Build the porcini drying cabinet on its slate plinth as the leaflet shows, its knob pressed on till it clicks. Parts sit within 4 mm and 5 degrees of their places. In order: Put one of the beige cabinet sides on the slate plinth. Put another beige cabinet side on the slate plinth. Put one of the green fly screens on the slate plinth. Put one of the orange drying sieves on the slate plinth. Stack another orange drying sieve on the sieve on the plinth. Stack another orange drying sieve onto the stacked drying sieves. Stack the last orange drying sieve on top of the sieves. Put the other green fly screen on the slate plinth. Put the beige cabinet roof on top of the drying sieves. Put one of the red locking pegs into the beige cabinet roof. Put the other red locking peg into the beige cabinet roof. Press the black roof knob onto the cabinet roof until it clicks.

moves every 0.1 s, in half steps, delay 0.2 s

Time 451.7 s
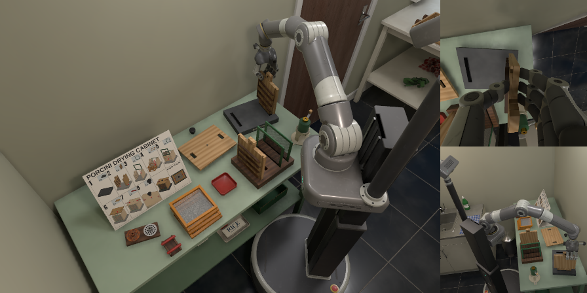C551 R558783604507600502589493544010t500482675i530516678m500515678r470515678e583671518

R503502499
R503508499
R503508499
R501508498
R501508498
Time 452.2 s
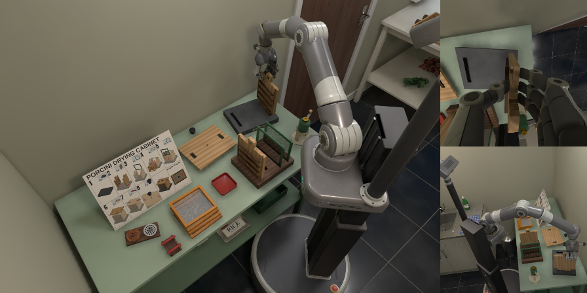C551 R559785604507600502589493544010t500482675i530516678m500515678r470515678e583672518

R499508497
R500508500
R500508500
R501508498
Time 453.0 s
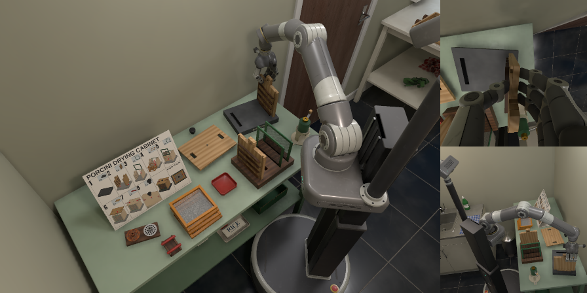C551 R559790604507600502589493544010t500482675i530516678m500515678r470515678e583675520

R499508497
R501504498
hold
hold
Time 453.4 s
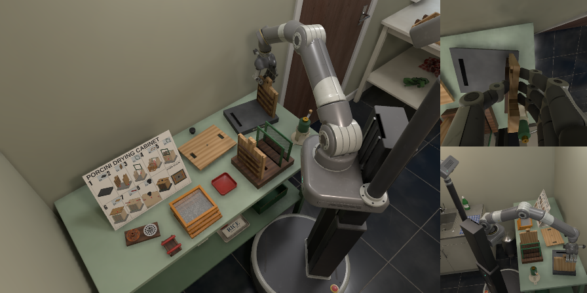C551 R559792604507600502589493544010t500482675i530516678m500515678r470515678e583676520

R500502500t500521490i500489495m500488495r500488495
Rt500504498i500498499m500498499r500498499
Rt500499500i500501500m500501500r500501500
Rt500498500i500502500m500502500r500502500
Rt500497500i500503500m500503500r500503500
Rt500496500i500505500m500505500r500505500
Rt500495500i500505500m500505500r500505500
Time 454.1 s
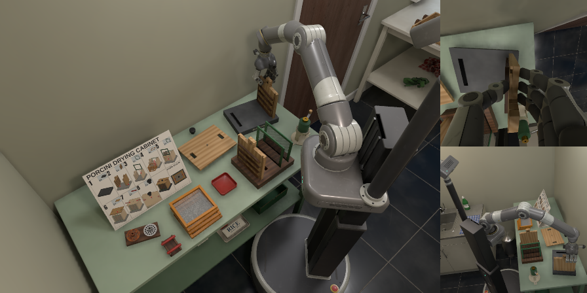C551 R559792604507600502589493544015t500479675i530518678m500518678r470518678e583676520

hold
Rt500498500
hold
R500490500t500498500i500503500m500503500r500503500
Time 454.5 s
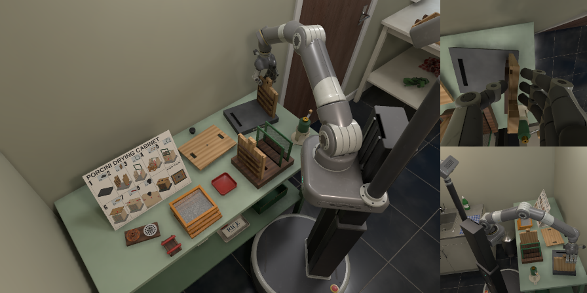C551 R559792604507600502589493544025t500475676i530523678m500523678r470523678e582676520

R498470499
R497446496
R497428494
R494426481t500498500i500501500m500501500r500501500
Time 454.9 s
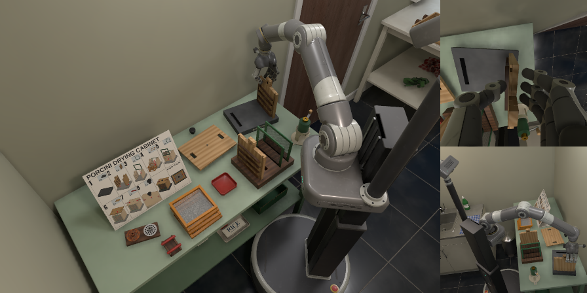C551 R559786604507600502589493544029t500473676i530525678m500525678r470525678e583673518

R486440454502498501500m500501500r500501500e510436460
R478460427
R476478410502498501500
R472494403503498504500
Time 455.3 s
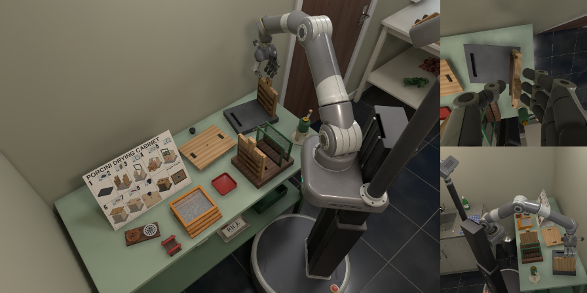C551 R556774597507600503589493545031t500472676i530526678m500526678r470526678e584663513

R472500403
R473500402504498505500
R473500402510496507500e510442435
R474498400515492510500e516444432
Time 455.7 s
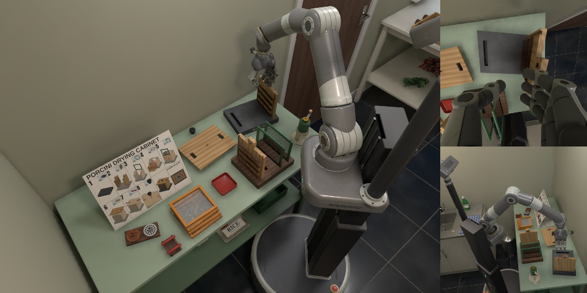C551 R551772575504600506589493546032t500471676i530526678m500526678r470526678e583649500

R476500401517490514500
R476500401513488514500
R475500403503486504500
R471500405491488495500
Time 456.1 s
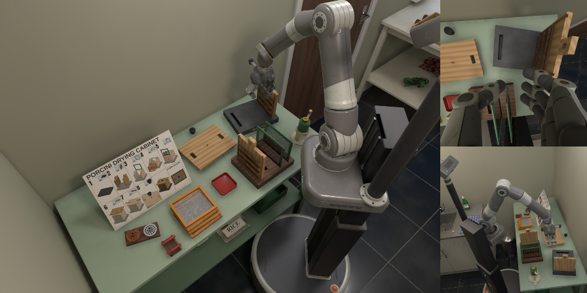C551 R544772551493598519586496552032t500471676i530526678m500526678r470526678e587634480

R471502407483490489500
R471502407481490485500
R471502405483494489500
R471502405490496493500e492492477
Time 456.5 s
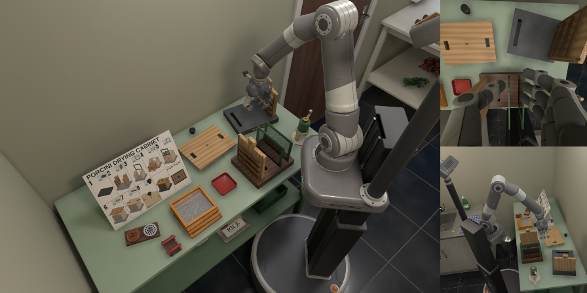C551 R538772529499600510580495559032t500471676i530526678m500526678r470526678e583631472

R472504403494498494500
R473504406495500497500
R473504411496498498500
R476502419496498498500
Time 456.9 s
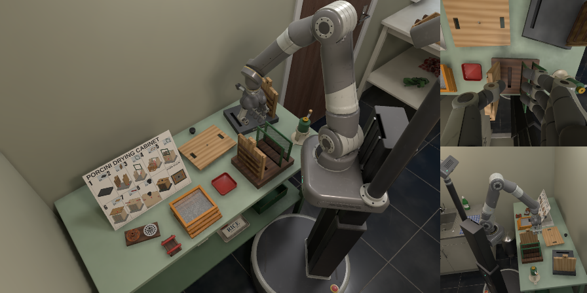C551 R532773508503600505579495561032t500471676i530526678m500526678r470526678e581628466

R482502436
R490502460
R496502482498500499500
hold
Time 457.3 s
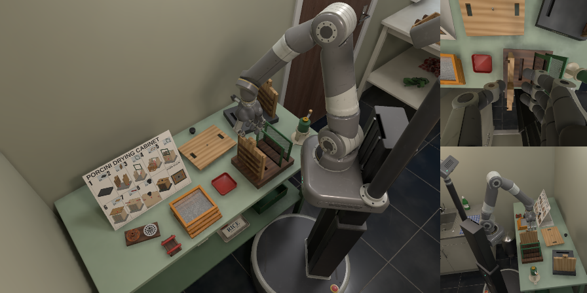C551 R528773494504600504579495562032t500471676i530526678m500526678r470526678e580627461

hold
hold
hold
hold
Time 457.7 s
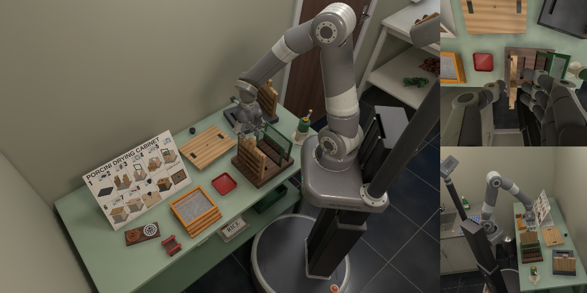C551 R528774493504600503579495562032t500471676i530526678m500526678r470526678e579627460

R501500503
hold
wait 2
R500518500
R500536500
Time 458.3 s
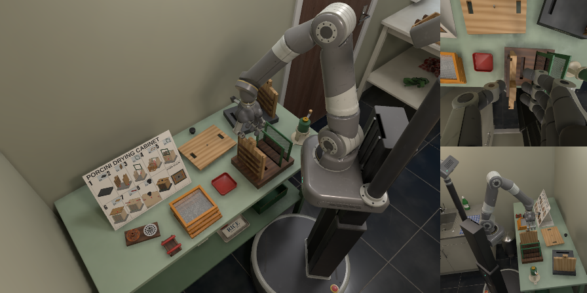C551 R528774493504600503579495562032t500471676i530526678m500526678r470526678e579627461

R499544502
R501546503
R503544499
R501536498
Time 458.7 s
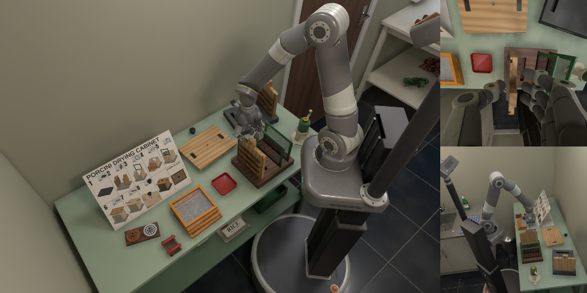C551 R528780493504600503579495562032t500471676i530526678m500526678r470526678e575630465

R500530500e485516524
R502526501e489514521
R502514501e491508509
Re497502501
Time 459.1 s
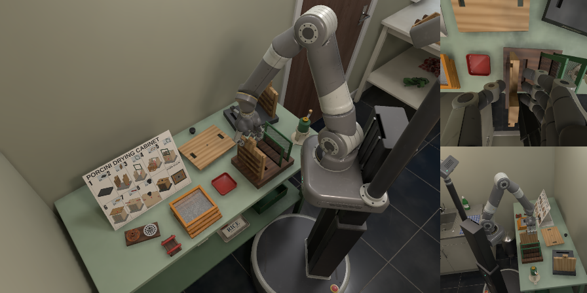C551 R528790493504600503579495562032t500471676i530526678m500526678r470526678e569635471

hold
hold
Rt500504500i500496500m500496500r500496500
Ri500495500m500495500r500495500
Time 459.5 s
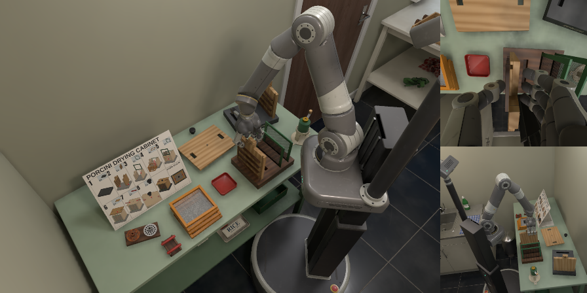C551 R529791493504600503579495561032t500471676i530526678m500526678r470526678e569635471

Rt500504500m500495500r500495500
R500500500t500504500i500495500m500495500r500495500
Rt500504500i500495500m500495500r500495500
Rt500504500i500495500m500495500r500495500
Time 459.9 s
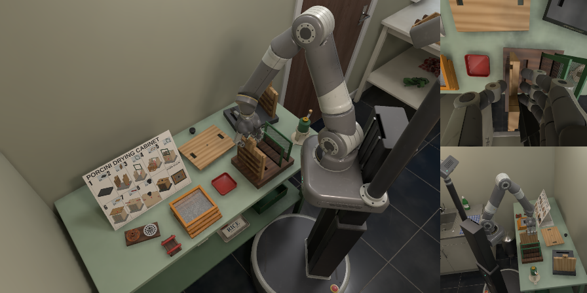C551 R529791493504600503579495562025t500474676i530522678m500522678r470522678e569635471

Rt500504500i500495500m500495500r500495500
Rt500504500i500495500m500495500r500495500
Rt500499500i500495500m500495500r500495500
Rt500506498i500497499m500497499r500497499
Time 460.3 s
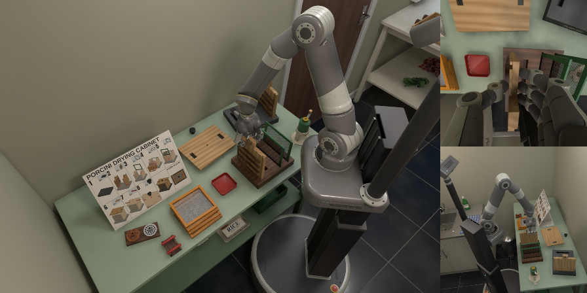C551 R529791494504600503579495562015t500478676i530517678m500517678r470517678e569635471

Rt500520491i500491496m500490496r500490496
Rt500534483i500485493m500485493r500484493
R500498500t500536480i500483492m500482491r500482491
R500480500i500482492m500481491r500481491
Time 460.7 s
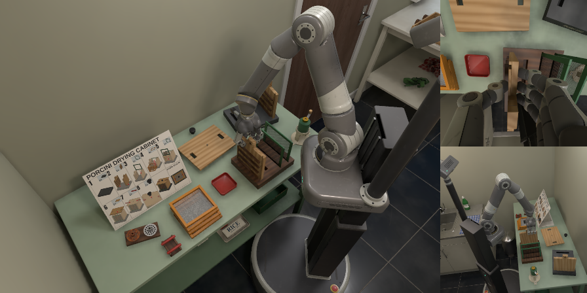C551 R529791494504600503579495562011t500480675i530514678m500514678r470514678e569635471

R500460500
R501450498t500534481
R501450498
R500468500
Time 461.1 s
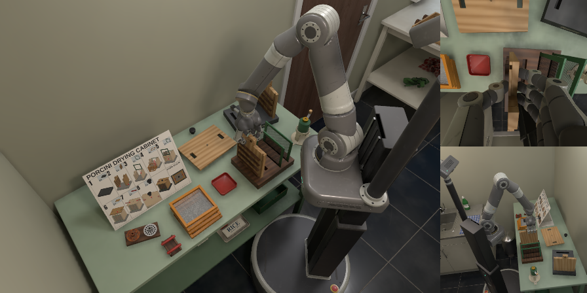C551 R529785494504600504579495561010t500481675i530514678m500514678r470514678e571633469

hold
hold
R499498502498500499500
R500498500
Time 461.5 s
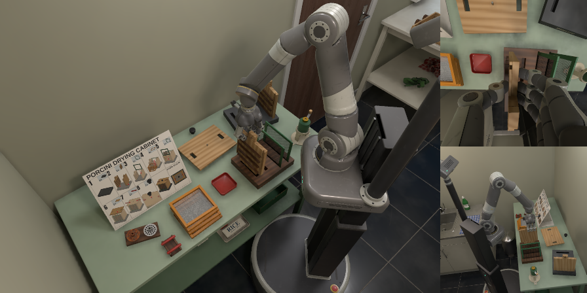C551 R529780493504600504579495562010t500481675i530514678m500514678r470514678e576630465

R500492500498494499500
R500480504500488500500
R501464507502480501500
R500452509501472503500
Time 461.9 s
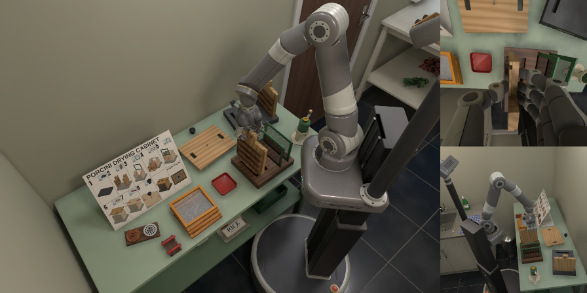C551 R528779494504600503577495564010t500481675i530514678m500514678r470514678e576630465

R499446511501466503500
R500444513502464501500
R500444513502466501500
R499444511502466501500
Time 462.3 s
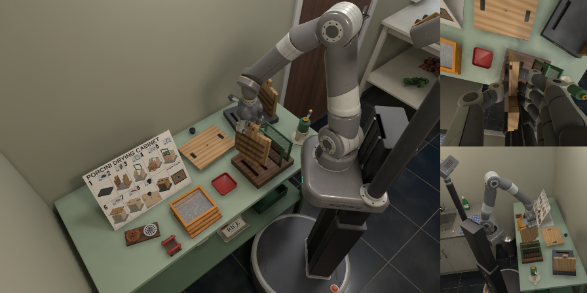C551 R528769496501600506560495580010t500481675i530514678m500514678r470514678e583626459

R501442512502464501500
R500442513502464501500
R500444513502464501500
R500444513502466501500
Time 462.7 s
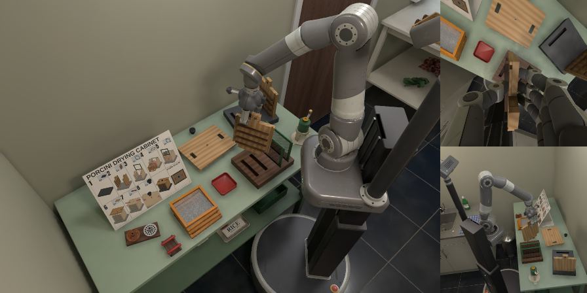C551 R528756499498600508537494593010t500481675i530514678m500514678r470514678e590623451

R500446513502466501500
R500446513504464502500
R501450519504464502500
R500460525504466500500
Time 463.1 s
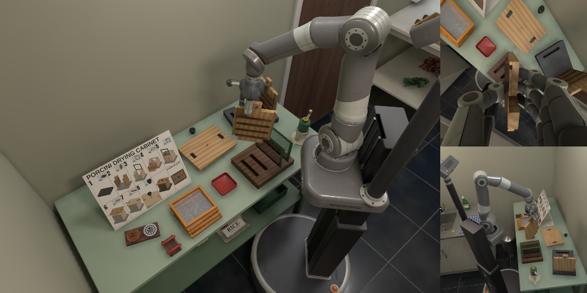C551 R528745502494599509511492599010t500481675i530514678m500514678r470514678e595622443

R498470533507466499500
R497476539509466500500
R498484542509466500500
R498492546512466499500
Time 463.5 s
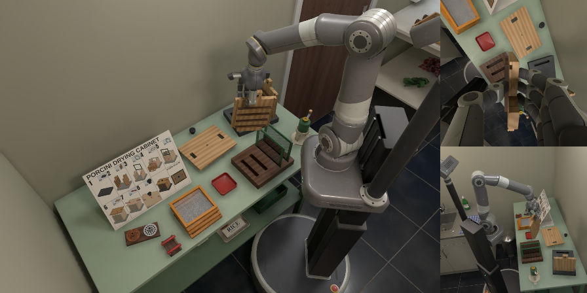C551 R527736509489599511481487597010t500481675i530514678m500514678r470514678e597621440

R497496553512466499500
R496496554512466499500
R498498554514468499500
R498498551514468499500
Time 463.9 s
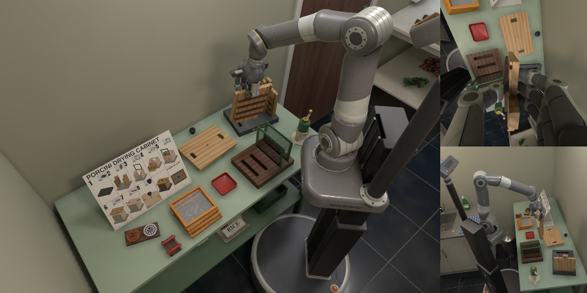C551 R526735521486598516456479587010t500481675i530514678m500514678r470514678e595622445

R498498551515468497500
R498500551515468497500
R498504551514468496500
R499510547512468495500
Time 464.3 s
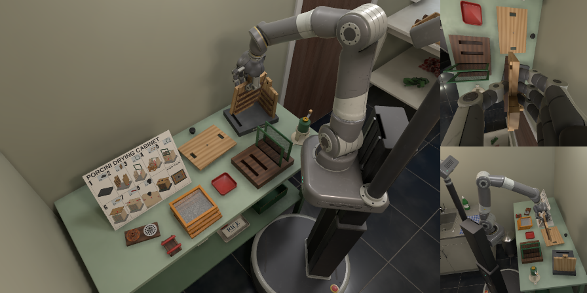C551 R525735533483596522435472571010t500481675i530514678m500514678r470514678e594623450

R498516542509466496500
R498526538506466497500e499512545
R498534533503466495500e498514554
R500538530499466493500e495518556
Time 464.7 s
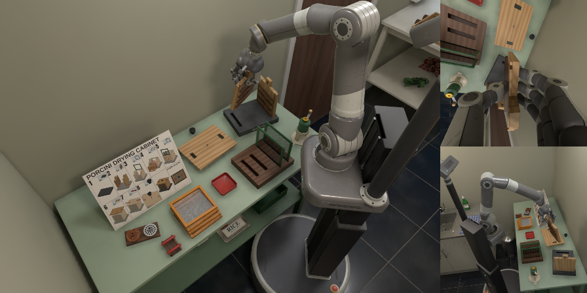C551 R525739541480595523420471553010t500481675i530514678m500514678r470514678e592624456

R497544526499466493500e494522558
R497546526498466492500
R499544527498466492500
R499544527498466492500
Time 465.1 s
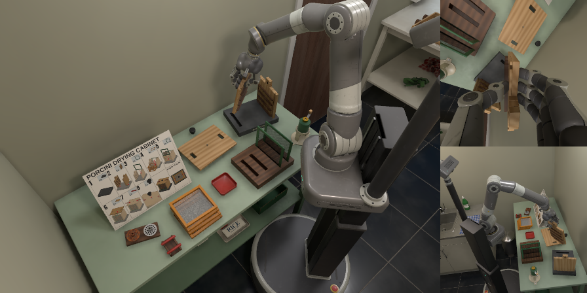C551 R524750549480597515406477527010t500481675i530514678m500514678r470514678e591630474

R498546524498466492500
R498546524499466493500
R497546526499466493500
R497544526498466492500
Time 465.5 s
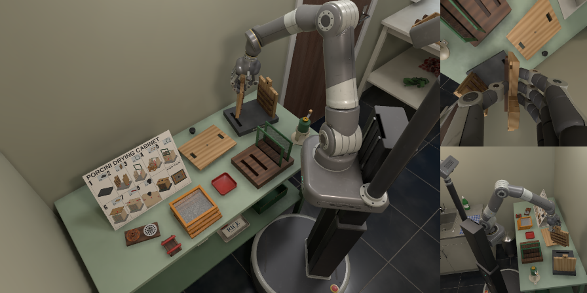C551 R524760554483598508402483505010t500481675i530514678m500514678r470515678e589635484

R497546526498466492500
R497546526499466493500
R498544524499468493500
R497542523499468493500t500533483i500481492r500480491
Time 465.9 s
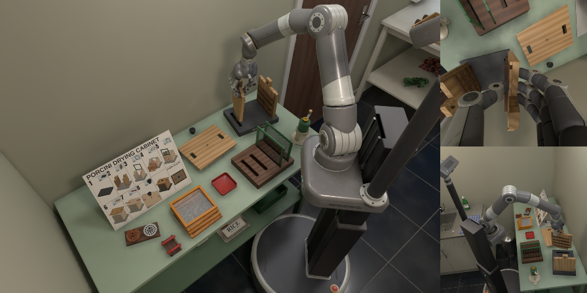C551 R523771560488599502403488479010t500481675i530514678m500514678r470515678e587645496

R497540519499474493500
R498536512500484496500
R500524504501492498500
R502508501
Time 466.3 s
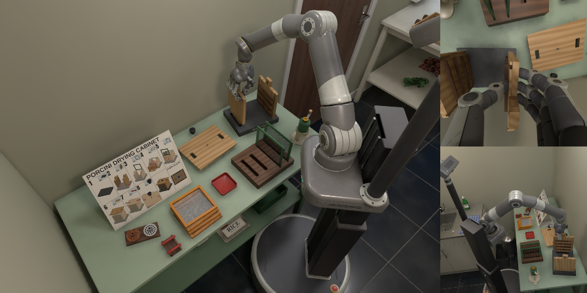C551 R523781564493600497409493458010t500481675i530514678m500514678r470515678e583654506

hold
hold
hold
R498500499502500501500
R496504498
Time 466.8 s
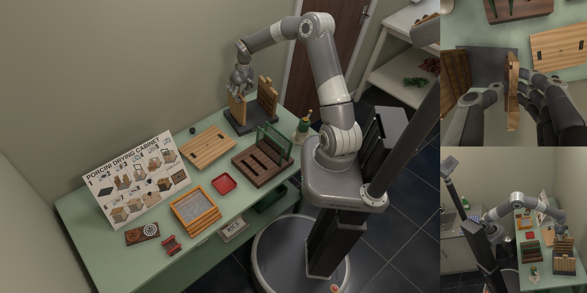C551 R523783565494600498410493456010t500481675i530514678m500514678r470515678e582657508

R496506498
R498508499
R500508500
R502508501
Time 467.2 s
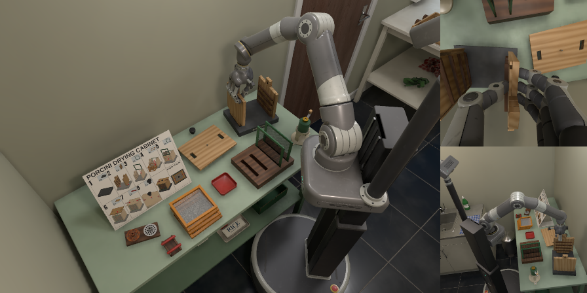C551 R522785565494600498410493456010t500481675i530514678m500514678r470515678e582658508

R502508501
R500508500
R501508498501500503500
R503508499
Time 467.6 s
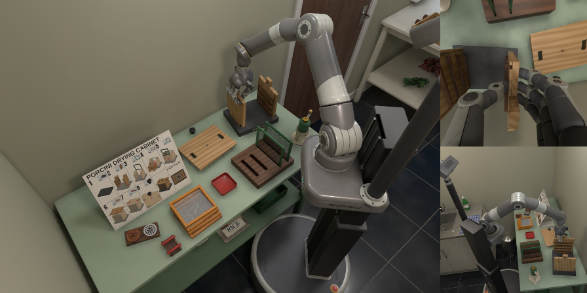C551 R522787565494600498410493456010t500481675i530514678m500514678r470515678e582659509

R504508500
R503508499
R501508498501500503500
R503508499
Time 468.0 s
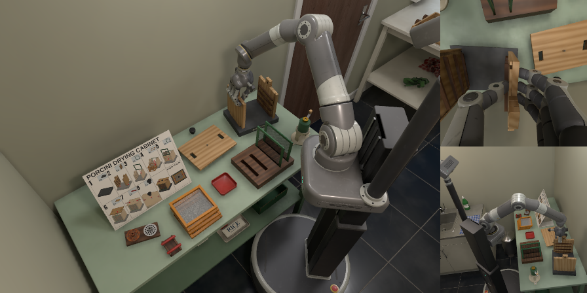C551 R523790565493600498410492456010t500481675i530514678m500514678r470515678e582660510

R503508499
R500504500502500501500
hold
hold
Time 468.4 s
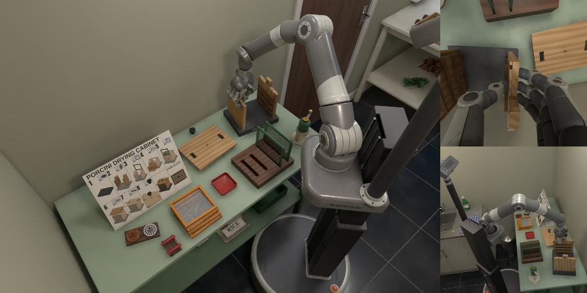C551 R523792565492600497410491456010t500481675i530514678m500514678r470515678e582661511

R501502498t500529486i500484493m500483493r500482492
Rt500512495i500493497m500493497r500492497
Rt500499500i500501500m500501500r500501500
Rt500498500i500502500m500502500r500502500
Rt500497500i500503500m500503500r500503500
Rt500497500i500503500m500504500r500504500
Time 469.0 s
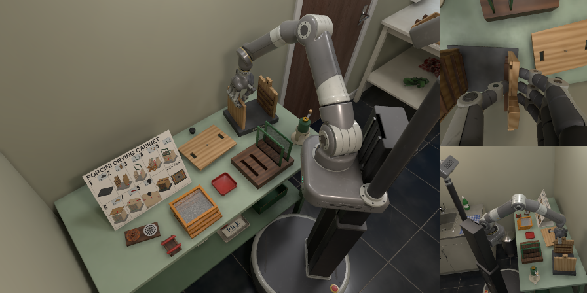C551 R523792565492600498411492456013t500479675i530516678m500516678r470516678e582661511

R500500500t500497500i500503500
hold
Rt500499500i500504500m500504500r500504500
hold
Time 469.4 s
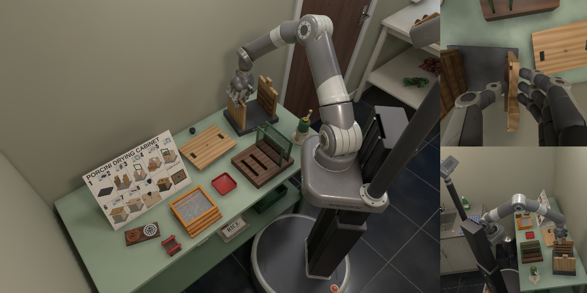C551 R523792565491600498411491456021t500476675i530519678m500520678r470520678e582661511

R500498500t500498501i500504500m500504500r500504500
R500482500t500497501i500504500m500504500r500504500
R501460498
R504440497
R507428495502500501500t500503500i500498500m500497500r500496500
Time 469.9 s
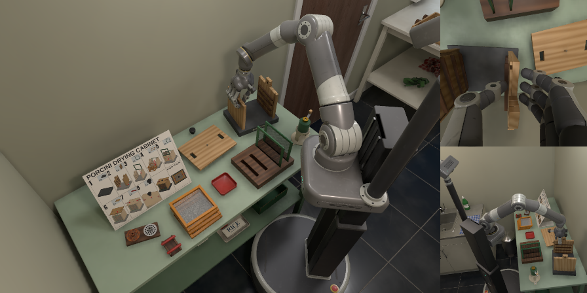C551 R523789565491600498411491456027t500474676i530524678m500525678r470525678e583658509

R523432478508498502500t500506498m500497499r500496499
R539446457517498502500t500502500i500499500m500498500r500497500e539426432
R551466439525496504500t500506498i500497499m500496499r500496499
R558488429527494505500t500499501i500500501m500500501r500499500
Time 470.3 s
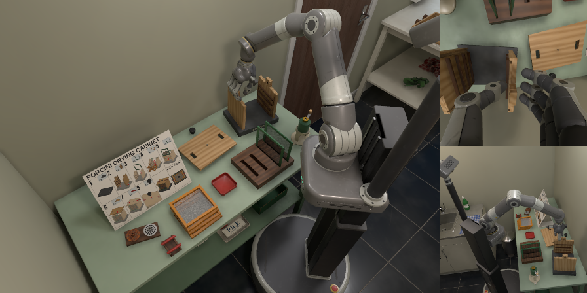C551 R527775562490599503411493455024t500476675i530523678m500523678r470522678e589646498

R562498427523494503500t500504499i500498499m500498499r500497499
R563500425514494499500t500498501i500499500m500500501r500501500
R563500425503492495500i500499500
R564502428492492489500
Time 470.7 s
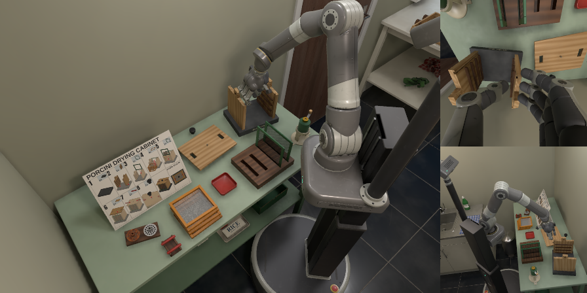C551 R538772549486597520413498451021t500478675i530523678m500522678r470521678e594634483

R562506431486492488500
R559510432482492491500m500500499
R559520432480492494500
R560534435479492498500
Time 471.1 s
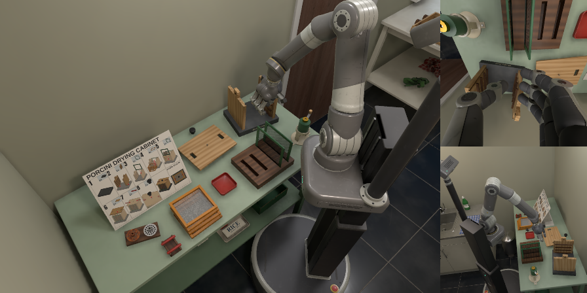C551 R554773530492598516416502445022t500477676i530522678m500522679r470521678e599628470

R555542439480492499500
R551542443482492499500
R541534454484494500500
R531524467488496501500
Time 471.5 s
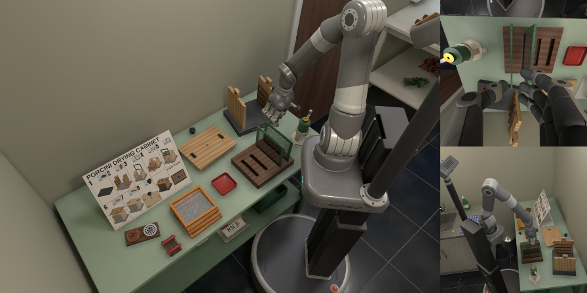C551 R566779518493600503419496441022t500477676i530522678m500522678r470521678e603628471

R519514481
R506504492498498499500
hold
hold
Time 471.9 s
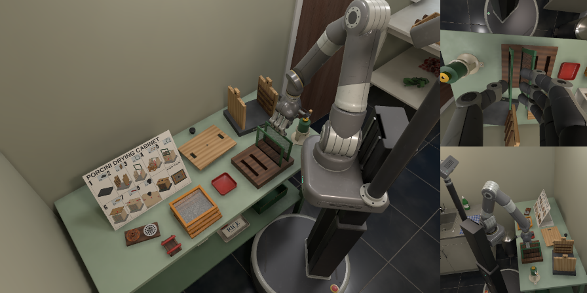C551 R573785509492600495422491439022t500477676i530522678m500522678r470521678e608630475

R501518503498500499500
R501538503
R499544502
R498540499
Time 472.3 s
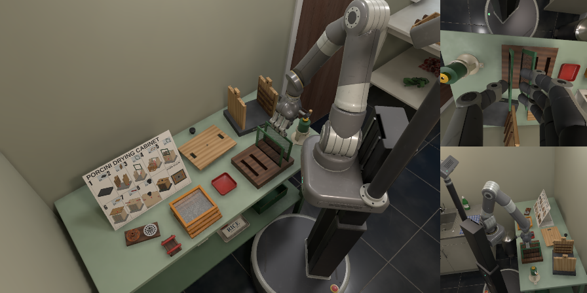C551 R573786509493600494422491438022t500477676i530522678m500522678r470521678e607631477

R499534497
R500528500500502500500
R500516500
hold
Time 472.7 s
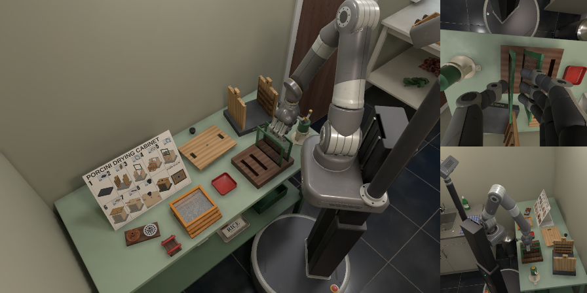C551 R573796509493600493422490438022t500477676i530522678m500522678r470521678e605637488

hold
hold
Rt500504500i500496500m500497500r500497500
Rt500505500i500495500m500496500r500496500
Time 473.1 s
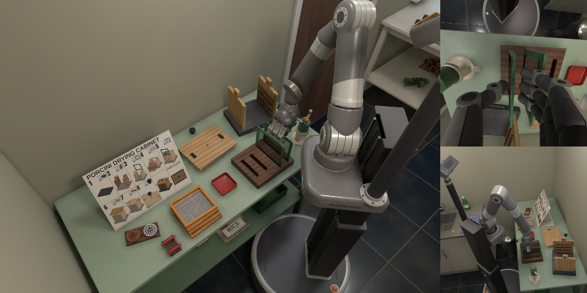C551 R573797509493600493421490439022t500477676i530522678m500522678r470521678e604637488

Rr500496500
Rt500505500i500495500m500496500r500496500
Rt500505500i500495500m500496500r500496500
Ri500495500m500496500r500496500
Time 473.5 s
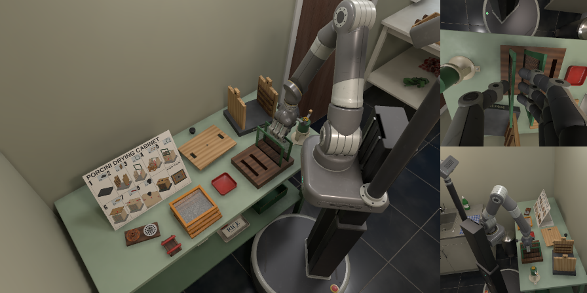C551 R573797509493600493421490439014t500481676i530517678m500518678r470518678e604637488

Rt500505500i500495500m500496500r500496500
Rt500505500i500495500m500496500r500496500
Ri500495500m500496500r500496500
Rt500499500i500500499m500496500r500495500
